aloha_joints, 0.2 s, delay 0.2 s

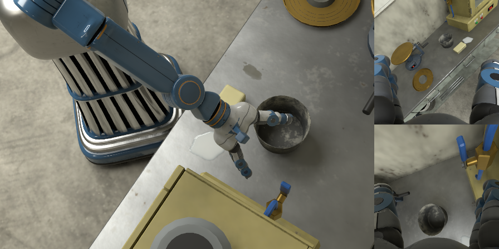R joints 68 27 19 90 73 2 22, 444 -692 398, 64 -45 -63, -76 -49 -43, 115, tips 0 -72 116, 15 71 117, -15 71 117. L joints 1 -12 -6 135 57 57 -48, 335 81 586, 29 -87 -39, -92 -14 -37, 115, tips 0 72 116, 15 -71 117, -15 -71 117. Torso joints 412. Camera 341 -1036 1465, -4 37 -93, 97 -20 -12
[0.012, -0.215, -0.097, 2.351, 0.990, 0.989, -0.839, 1.00, 0.000, 0.072, 0.116, 0.015, -0.071, 0.117, -0.015, -0.071, 0.117, 1.183, 0.470, 0.326, 1.574, 1.268, 0.034, 0.388, 1.00, 0.000, -0.072, 0.116, 0.015, 0.071, 0.117, -0.015, 0.071, 0.117, 0.412]

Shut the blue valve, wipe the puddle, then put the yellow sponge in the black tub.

[0.012, -0.213, -0.098, 2.350, 0.990, 0.989, -0.840, 1.00, 0.000, 0.072, 0.116, 0.015, -0.071, 0.117, -0.015, -0.071, 0.117, 1.091, 0.591, 0.429, 1.486, 1.189, -0.459, 0.979, 1.00, 0.000, -0.072, 0.116, 0.015, 0.070, 0.117, -0.015, 0.070, 0.117, 0.412]
